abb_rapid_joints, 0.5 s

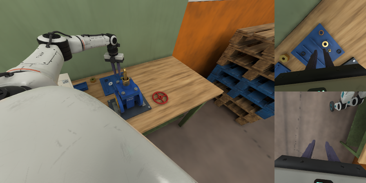R joints -8 125 0 72 126 -92 9, 378 -587 1130, 1 0 -100, 40 92 0, 45. L joints 87 64 -100 58 96 -78 -154, 489 569 862, 1 0 -100, 54 -84 0, 26. Torso joints 363. Base. Head 40 49. Camera 126 51 1330, 51 43 -75, 64 -76 0
T_ROB_R: MoveAbsJ [-8.2,125.0,0.3,71.6,125.7,-92.4,8.8], vmax, fine, tool0;
T_ROB_R: g_MoveTo 45.4;
T_ROB_L: MoveAbsJ [87.3,64.4,-100.5,57.7,96.0,-78.4,-154.4], vmax, fine, tool0;
T_ROB_L: g_MoveTo 26.0;
Set_torso [363.1];
Set_base [0.0,0.0,0.0];
Set_head [40.2,48.6];

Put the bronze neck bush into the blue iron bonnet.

T_ROB_R: MoveAbsJ [-8.6,125.0,0.4,71.3,125.7,-92.4,8.6], vmax, fine, tool0;
T_ROB_L: MoveAbsJ [87.4,64.2,-100.6,58.0,95.5,-78.5,-153.9], vmax, fine, tool0;
Set_base [39.2,-0.7,-2.3];
Set_head [40.1,48.7];
